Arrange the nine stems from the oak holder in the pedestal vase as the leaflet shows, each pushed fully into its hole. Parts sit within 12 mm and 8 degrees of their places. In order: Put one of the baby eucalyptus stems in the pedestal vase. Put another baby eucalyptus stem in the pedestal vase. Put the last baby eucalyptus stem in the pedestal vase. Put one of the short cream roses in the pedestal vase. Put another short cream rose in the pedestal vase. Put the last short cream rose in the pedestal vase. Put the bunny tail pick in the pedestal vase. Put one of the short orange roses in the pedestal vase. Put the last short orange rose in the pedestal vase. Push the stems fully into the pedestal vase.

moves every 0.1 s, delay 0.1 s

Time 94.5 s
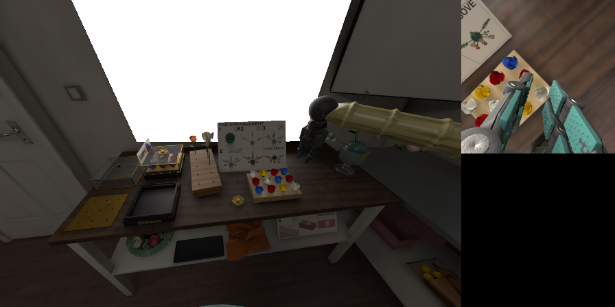C533 R581597391512596524560513421026e660547291

R448508505506490493500e474492531
R448507506506490493500e471491532
R447508506505491493500e467491533
R447509506506492493500e464491533
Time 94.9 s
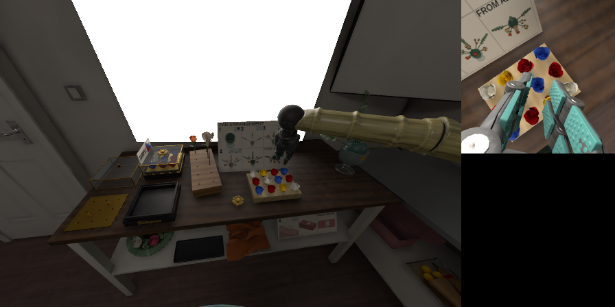C533 R558601394518592535572511432026e649544305

R448509507506493493500e462493533
R448508507506494493500e460495533
R448508508506494494500
R448509508506495494500
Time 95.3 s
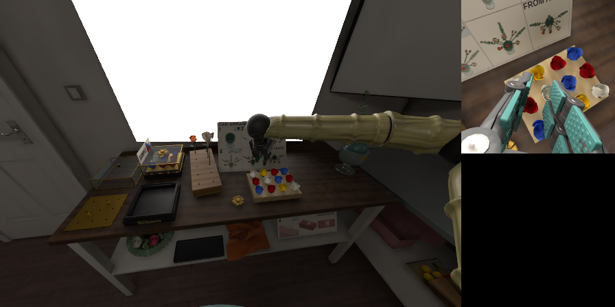C533 R535604398524586544580508440026e632540320

R449508508506495494500
R448508509507495494500e451498527
R448508510507497494500e449500526
R449510510506497495500e446500523
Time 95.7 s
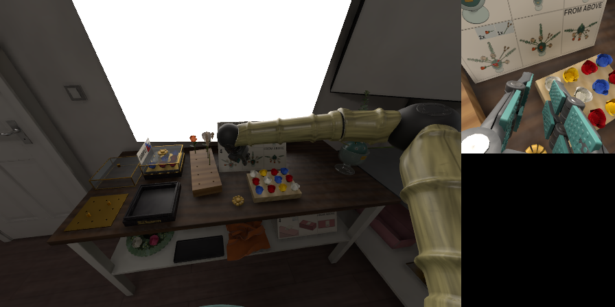C533 R512608402529579554584505447026e611538333

R449509510506498495500e446501520
R450509511507498495500e444503518
R449509513507499495500e443504516
R449510514507500496500e442506514
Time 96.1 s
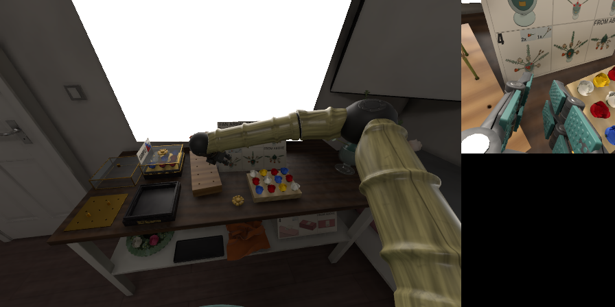C533 R490612408534571562586503449026e586538343

R450511515507500496500e442509511
R452511518507501496500e442511508
R455511522507502497500e443514506
R458510526507502497500e445516504
